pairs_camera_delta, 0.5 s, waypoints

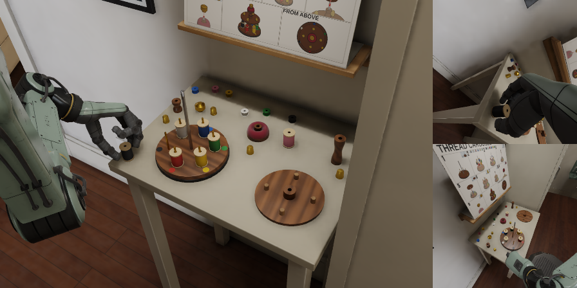R -231 8 1106, 38 82 44, 64 -57 51, 36, tips 20 29 149, 31 83 150, 9 84 150, -13 49 79. Camera 800, -8 -71 -70

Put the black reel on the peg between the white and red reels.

position x=+0 y=+1 z=+1 rotation rx=+0.1 ry=-0.1 rz=+0.0 grip=-27 thumb thumb_x=+0 thumb_y=+11 thumb_z=-2 index index_x=+0 index_y=-8 index_z=-1 middle middle_x=-1 middle_y=-9 middle_z=-1 ring ring_x=+0 ring_y=+0 ring_z=-1
